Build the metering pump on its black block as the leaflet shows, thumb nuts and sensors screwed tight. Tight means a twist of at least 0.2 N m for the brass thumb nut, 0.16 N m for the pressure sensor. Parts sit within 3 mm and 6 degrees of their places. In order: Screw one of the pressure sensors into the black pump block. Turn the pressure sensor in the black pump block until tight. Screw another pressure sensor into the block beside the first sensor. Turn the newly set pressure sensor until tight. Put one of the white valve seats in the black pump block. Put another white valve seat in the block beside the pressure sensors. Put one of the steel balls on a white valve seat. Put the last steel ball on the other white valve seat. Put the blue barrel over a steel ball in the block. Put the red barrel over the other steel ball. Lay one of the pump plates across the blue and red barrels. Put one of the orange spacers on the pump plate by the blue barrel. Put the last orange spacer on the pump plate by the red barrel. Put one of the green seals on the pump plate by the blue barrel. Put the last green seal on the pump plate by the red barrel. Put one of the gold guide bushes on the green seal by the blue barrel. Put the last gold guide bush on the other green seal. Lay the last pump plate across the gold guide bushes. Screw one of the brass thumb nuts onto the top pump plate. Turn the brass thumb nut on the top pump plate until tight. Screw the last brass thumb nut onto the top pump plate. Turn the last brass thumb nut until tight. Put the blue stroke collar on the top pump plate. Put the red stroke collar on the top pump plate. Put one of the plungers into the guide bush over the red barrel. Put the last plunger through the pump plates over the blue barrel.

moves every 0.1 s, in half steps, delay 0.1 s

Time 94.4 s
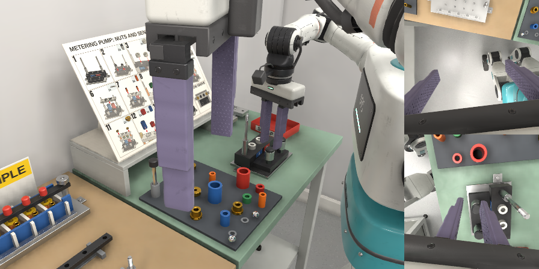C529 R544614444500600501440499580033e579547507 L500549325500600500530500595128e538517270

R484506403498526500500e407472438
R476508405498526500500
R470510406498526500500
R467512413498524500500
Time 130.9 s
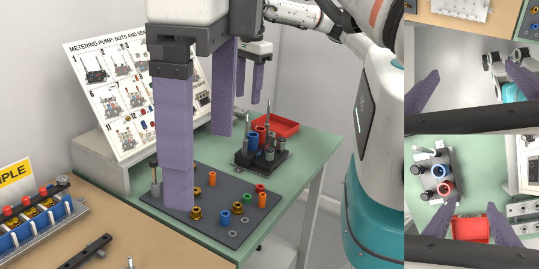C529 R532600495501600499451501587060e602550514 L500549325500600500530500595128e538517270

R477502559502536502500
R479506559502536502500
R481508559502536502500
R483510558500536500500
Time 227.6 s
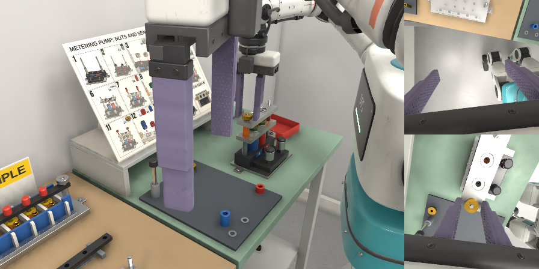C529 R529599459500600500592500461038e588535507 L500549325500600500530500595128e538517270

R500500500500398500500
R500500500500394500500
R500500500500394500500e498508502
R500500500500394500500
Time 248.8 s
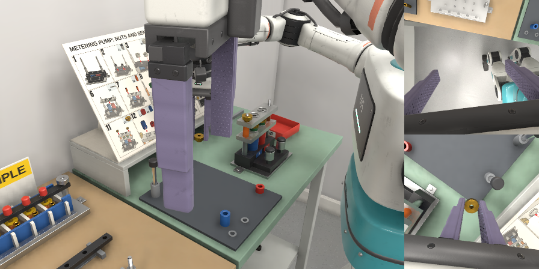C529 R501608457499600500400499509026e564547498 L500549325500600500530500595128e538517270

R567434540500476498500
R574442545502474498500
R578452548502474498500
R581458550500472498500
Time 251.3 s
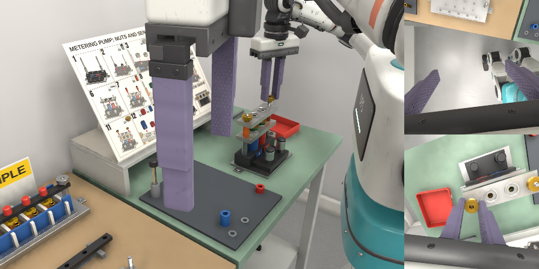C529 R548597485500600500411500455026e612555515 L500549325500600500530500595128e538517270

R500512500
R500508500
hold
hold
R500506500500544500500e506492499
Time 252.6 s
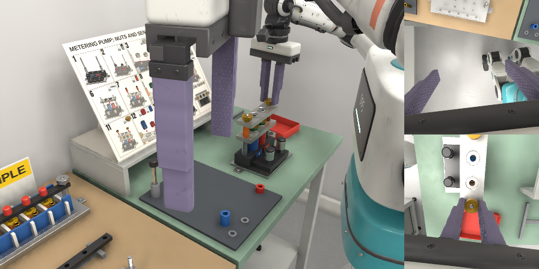C529 R548599485500600500442500581026e613554515 L500549325500600500530500595128e538517270

R502506500500606500500e506492499
R502506500500604498500
R502506500498604498500
R502506500498606498500
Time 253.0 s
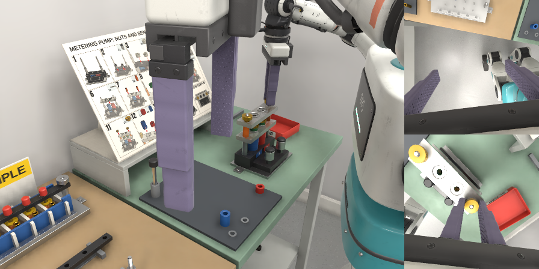C529 R548599485499600500518500598026e614553514 L500549325500600500530500595128e538517270

R502506500500606498500
R502504500500604498500
R502504500500604500500
R502504500500606500500
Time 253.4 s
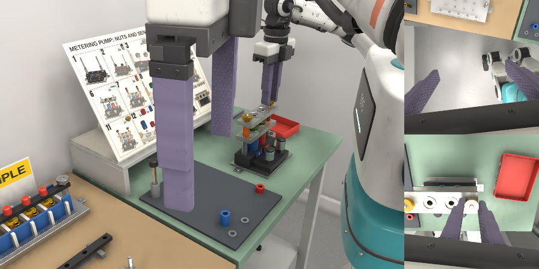C529 R548599485499600500583500556026e614554515 L500549325500600500530500595128e538517270

R502504500498606498500
R502504500498606498500e500494498
R500504500500606498500
R500504500500604500500
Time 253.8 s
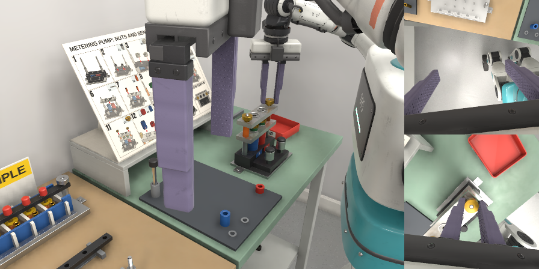C529 R548599485500600500599500489026e614553514 L500549325500600500530500595128e538517270

R500504500500596500515
R500504500500560500511
R500504500500522500500
hold
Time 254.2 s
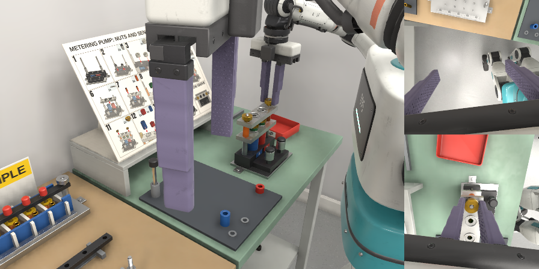C529 R548599485500600500572501430026e614553514 L500549325500600500530500595128e538517270

hold
hold
R500500500500494500500
R500500500500456500500
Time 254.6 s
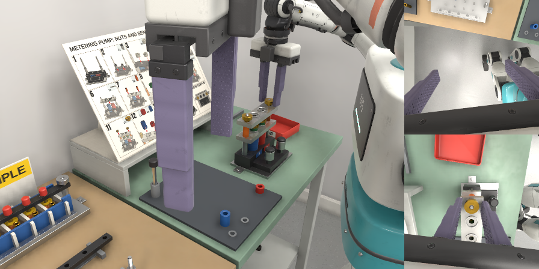C529 R548599485500600500572501430037e614553514 L500549325500600500530500595128e538517270

R500500500500414500500
R500500500500396500500e504494499
R500500500500394500500
R500498500500394500500
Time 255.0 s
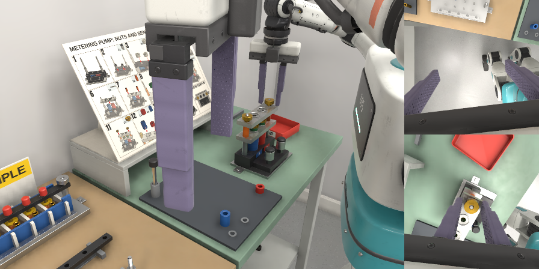C529 R548599485500600500599500487037e614553514 L500549325500600500530500595128e538517270

R500500500500394500500
R500500500500394500500
R500500500500394500500
R500500500500394500500
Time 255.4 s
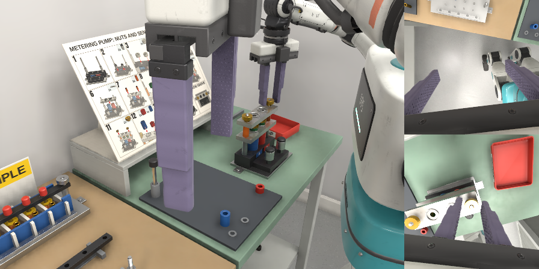C529 R548599485500600500577500563037e614554515 L500549325500600500530500595128e538517270

R500500500500394500500
R500500500500394500500
R500500500500394500500e502496500
R500500500500394500500
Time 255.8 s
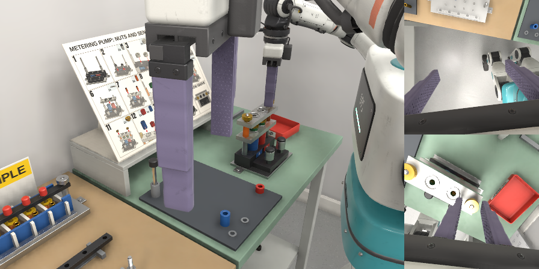C529 R548599485500600500517500599037e613554515 L500549325500600500530500595128e538517270

R500498500500394502500
R500500500500394500500
R500500500500394500500
R500500500500394500500
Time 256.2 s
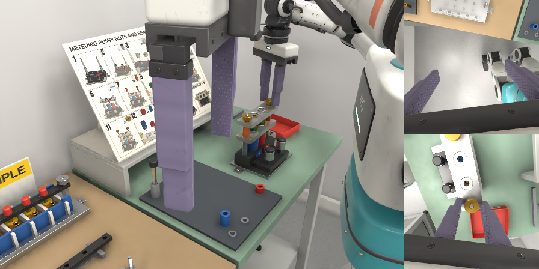C529 R548599485500600500432500573037e613554515 L500549325500600500530500595128e538517270

R500500500500394500500
R500500500500396500500e502496500
R500498500500396500500
R500498500500394500500
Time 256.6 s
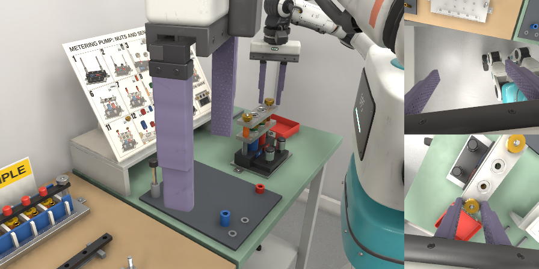C529 R548599485500600500400500501037e614554515 L500549325500600500530500595128e538516270

R500500500500394500500
R500500500500394500500
R500500500500394500500
R500500500500394500500
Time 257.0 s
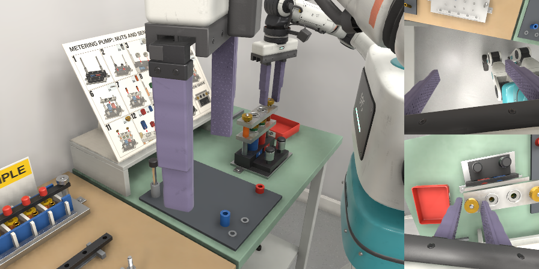C529 R548599485500600500431499427037e613555515 L500549325500600500530500595128e538517270

R500500500502394500500e502494500
R500500500502394500500
R500498500500402500500
R500500500500440500500
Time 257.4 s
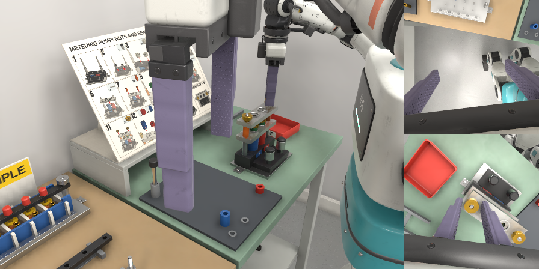C529 R548599485500600500505500400037e613555515 L500549325500600500530500595128e538517270

R500500500500480500500
hold
R500500500500500500463
hold
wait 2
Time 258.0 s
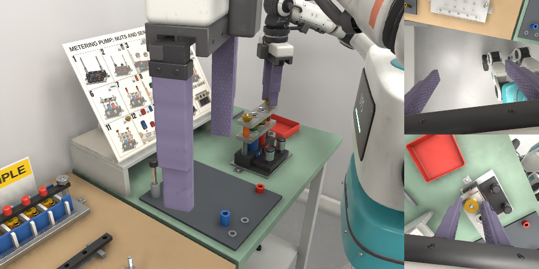C529 R548599485500600500523500403037e613555515 L500549325500600500530500595128e538517270

hold
hold
hold
hold
R500500500500546500500
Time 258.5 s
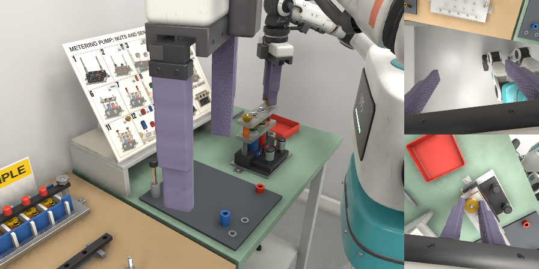C529 R548599485500600500523500403026e613555515 L500549325500600500530500595128e538517270

R500502500500592500500
R500502500500604500500
R500502500500606500500
R500500500500606500500
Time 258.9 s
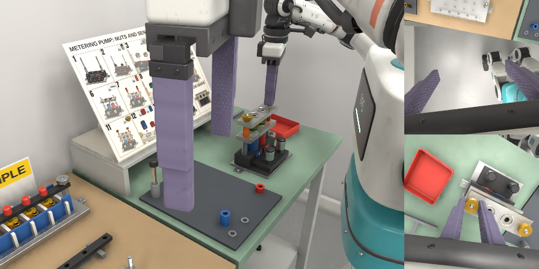C529 R548599485500600500450500413026e613555515 L500549325500600500530500595128e538517270

R500500500500606500500e502496500
R500500500500606500500
R500500500500606500500
R500500500500606500500
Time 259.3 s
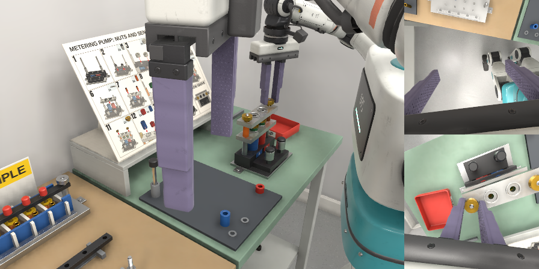C529 R548599485500600500403500477026e613555515 L500549325500600500530500595128e538517270

R500500500500606500500e502496500
R500502500500606500500
R500502500500606500500
R500502500500606500500
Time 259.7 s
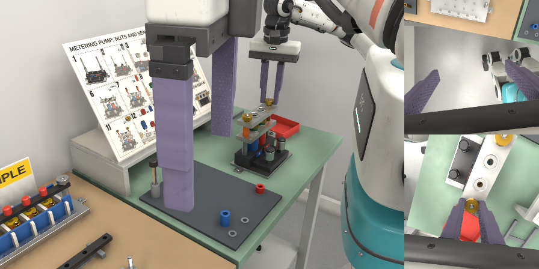C529 R548599485500600500417500555026e613554515 L500549325500600500530500595128e538517270

R500502500500606500500
R500502500500606500500e508494500
R500502500500606500500
R500502500500608500500
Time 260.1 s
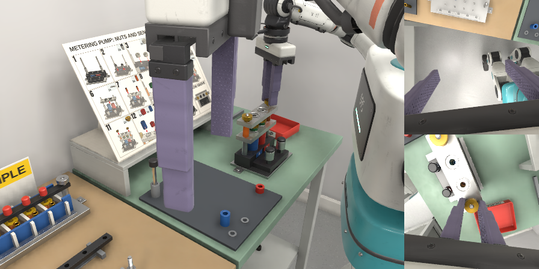C529 R548599485500600500483500599026e613553515 L500549325500600500530500595128e538517270

R500500500500608500500
R500500500500606500500
R500500500500606500500
R500500500500606500500
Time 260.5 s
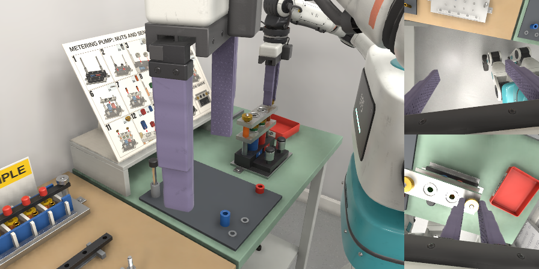C529 R548599485500600500561500579026e613554515 L500549325500600500530500595128e538517270

R500502500500606500500
R500502500500606500500e504494499
R500502500500606500500
R500502500500606500500
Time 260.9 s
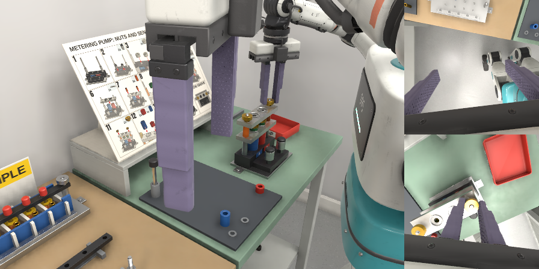C529 R548599485500600500600500510026e614553514 L500549325500600500530500595128e538517270

R500502500500606500500
R500500500500606500500
R500500500500598500514
R500500500500562500511
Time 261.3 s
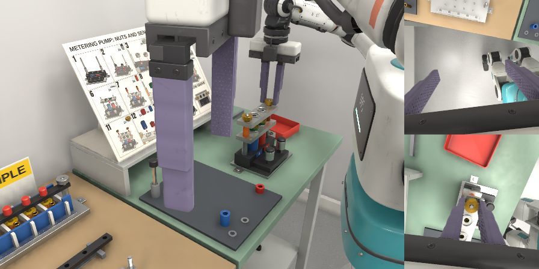C529 R548599485500600500577500436026e614553514 L500549325500600500530500595128e538517270

hold
hold
hold
hold
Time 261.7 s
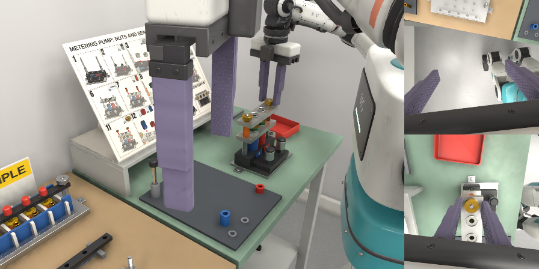C529 R548599485500600500570500429037e614553514 L500549325500600500530500595128e538517270

R500500500500492500500
R500500500500456500500e504494499
R500500500500416500500
R500500500500396500500
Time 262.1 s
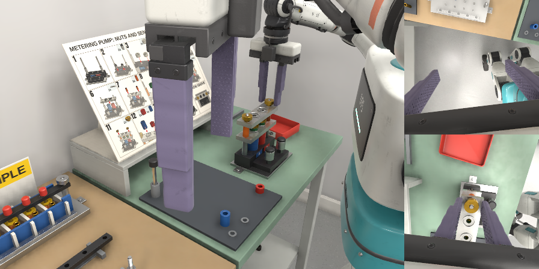C529 R548599485500600500590500456037e614553514 L500549325500600500530500595128e538517270

R500502500500394500500
R500500500500394500500
R500500500500394500500
R500500500500394500500
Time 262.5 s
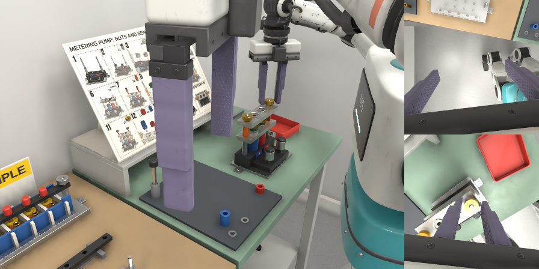C529 R548599485500600500593500536037e614554515 L500549325500600500530500595128e538517270

R500500500500394500500e506496501
R500500500500394500500
R500500500500394502500
R500500500500394500500
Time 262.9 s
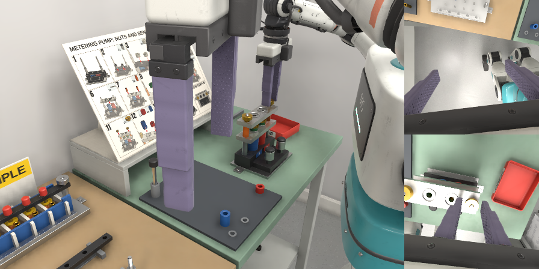C529 R548599485500600500537500593037e614553514 L500549325500600500530500595128e538517270

R500500500500394500500
R500500500500394500500
R500500500500394500500
R500500500500394500500
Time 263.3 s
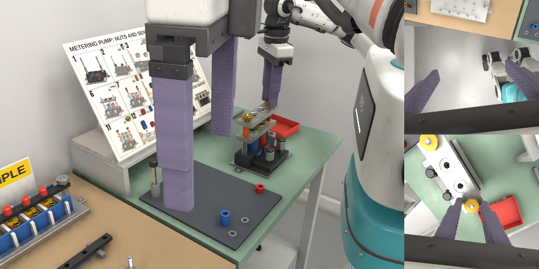C529 R548599485500600500458500591037e613554515 L500549325500600500530500595128e538517270

R500500500500394500500e504494499
R500500500500394500500
R500500500500394500500
R500500500500394500500
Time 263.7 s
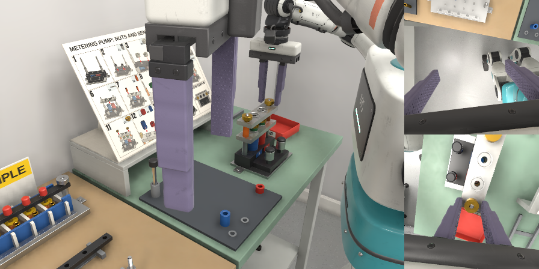C529 R548599485500600500405500531037e614554515 L500549325500600500530500595128e538517270

R500500500500394500500
R500500500500396500500
R500500500500396500500
R500500500500394500500
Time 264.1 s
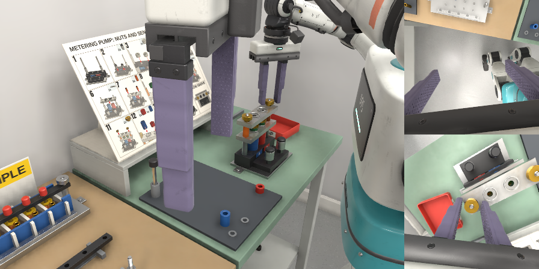C529 R548599484500600500412500452037e613555515 L500549325500600500530500595128e538517270

R500500500500394500500e502496500
R500500500502394500500
R500500500500394500500
R500500500500394500500
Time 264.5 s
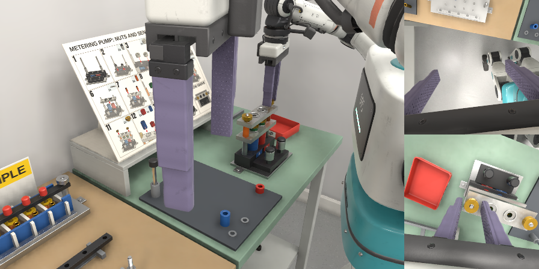C529 R548599484500600500475500403037e613555515 L500549325500600500530500595128e538517270

R500500500500402500500
R500500500502440500500
R500500500500480500500
R500500500500496500500
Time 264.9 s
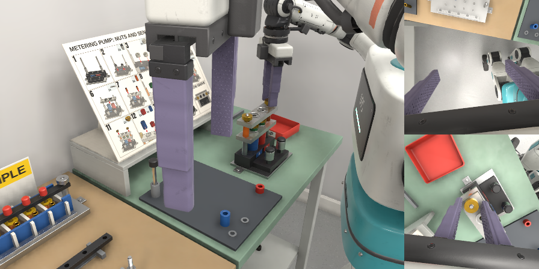C529 R548599484500600500522500402037e613555515 L500549325500600500530500595128e538517270

R500500500500500500463
R500500500
hold
hold
hold
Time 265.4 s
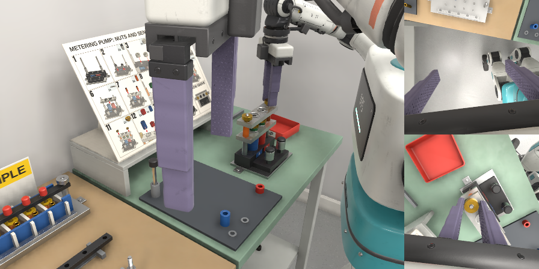C529 R548599485500600500522500402026e613555515 L500549325500600500530500595128e538517270

hold
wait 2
R500500500500546500500
R500500500500590500500
R500500500500604500500e504494499
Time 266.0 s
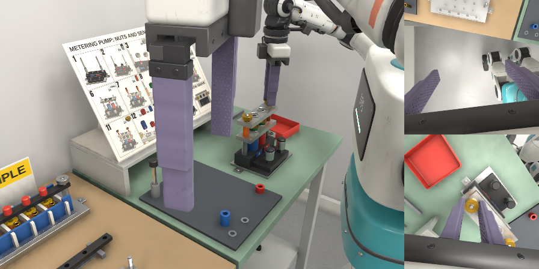C529 R548599485500600500488500401026e613555515 L500549325500600500530500595128e538517270

R500500500500606500500
R500500500500606500500
R500500500500606500500
R500500500500606500500
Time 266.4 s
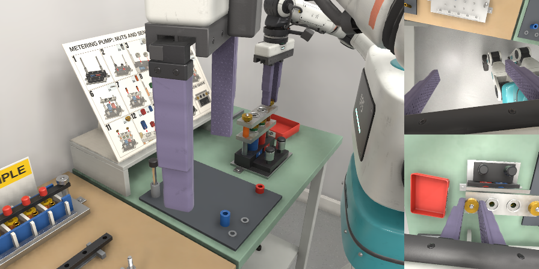C529 R548599485500600500419500441026e613555515 L500549325500600500530500595128e538517270

R500500500500606500500
R500500500500606500500
R500500500500606500500e504492499
R500500500500606500500
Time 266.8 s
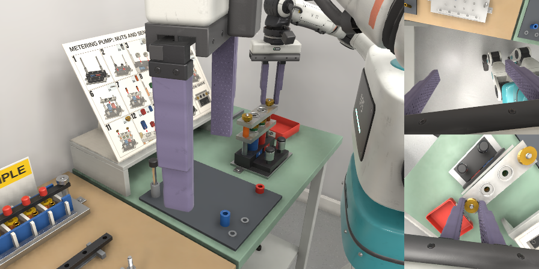C529 R548599485500600500402500518026e613554515 L500549325500600500530500595128e538517270

R500500500500606500500
R500500500500606500500
R500500500500606500500
R500500500500606500500
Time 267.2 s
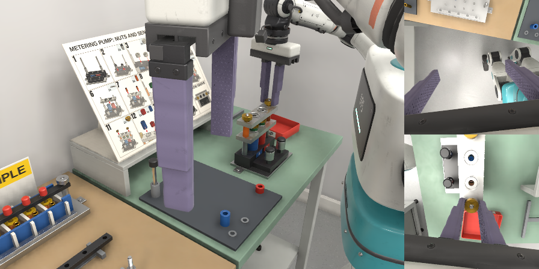C529 R548599485500600500438500578026e613554515 L500549325500600500530500595128e538517270

R500500500500606500500
R500500500500606500500
R500500500500606500500e504492499
R500500500500606500500
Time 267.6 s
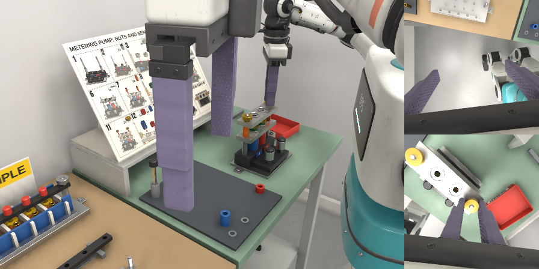C529 R548599485500600500524500597026e613554515 L500549325500600500530500595128e538517270

R500500500500606500500
R500500500500606500500
R500500500500606500500
R500500500500606500500
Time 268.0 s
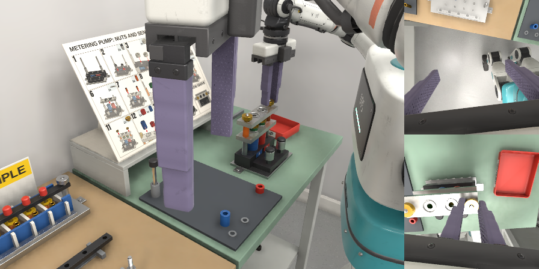C529 R548599485500600500582500557026e614553515 L500549325500600500530500595128e538517270

R500500500500606500500
R500500500500606500500e508494500
R500500500500606500500
R500500500500606500500
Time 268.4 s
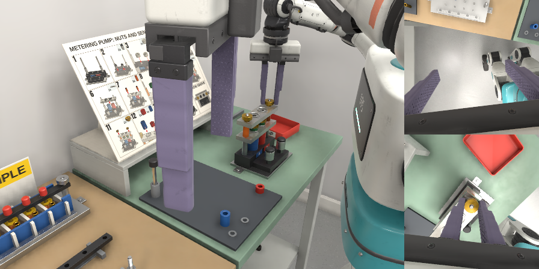C529 R548599485500600500595500470026e614553514 L500549325500600500530500595128e538517270

R500500500500600500514
R500500500500562500511
hold
R500500500500502500500
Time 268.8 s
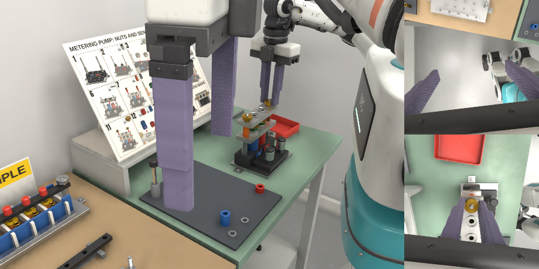C529 R548599485500600500570500429026e614553514 L500549325500600500530500595128e538517270

hold
hold
R500500500500492500500
R500500500500454500500
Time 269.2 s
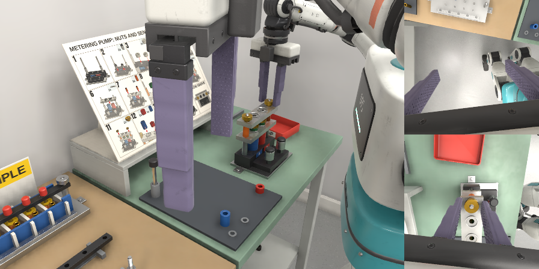C529 R548599485500600500571500430037e614553514 L500549325500600500530500595128e538517270

R500500500500414500500
R500500500500398500500
R500500500500394500500
R500500500500394500500e502496500
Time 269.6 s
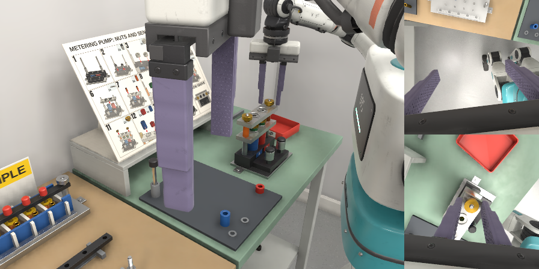C529 R548599485500600500600500496037e614554515 L500549325500600500530500595128e538517270

R500500500500394502500
R500500500500394502500
R500500500500394500500
R500500500500394500500
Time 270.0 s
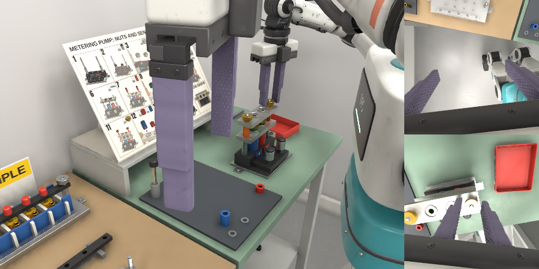C529 R548599485500600500571500570037e614554515 L500549325500600500530500595128e538517270

R500500500500394500500
R502500500500394500500
R500500500500394500500e502496500
R500500500500394500500
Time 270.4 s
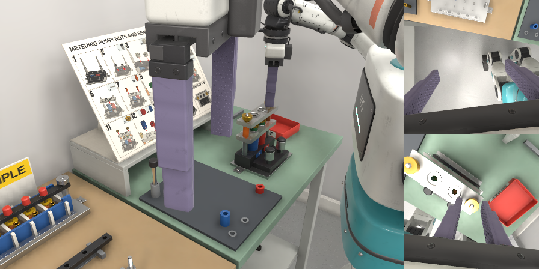C529 R548599485500600500497500600037e614554515 L500549325500600500530500595128e538517270

R500500500500394500500
R500500500500394500500
R500500500500394500500
R500500500500394500500
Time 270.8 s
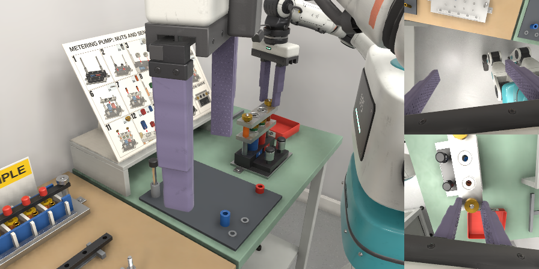C529 R548599485500600500425500566037e613554515 L500549325500600500530500595128e538517270

R500500500500394500500
R500500500500396500500e502496500
R500500500500396500500
R500500500500394500500
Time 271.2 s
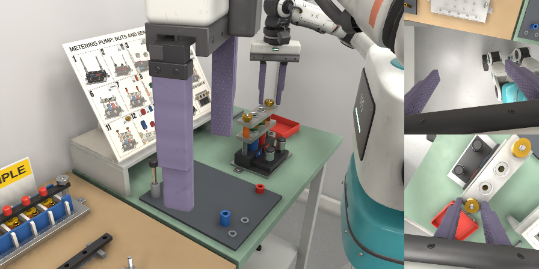C529 R548599484500600500400500491037e613554515 L500549325500600500530500595128e538517270

R500500500500394500500
R500500500500394500500
R500500500500394500500
R500500500500394500500e504494499
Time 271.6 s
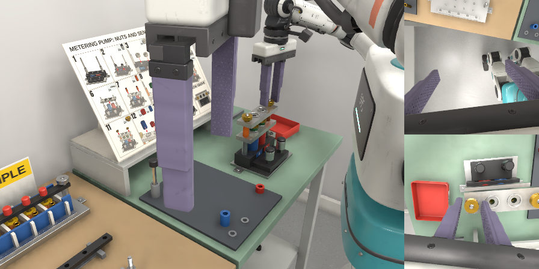C529 R548599484500600500439500421037e613555515 L500549325500600500530500595128e538517270

R500500500500394500500
R500500500500394500500
R500502500500402500500
R500500500500440500500
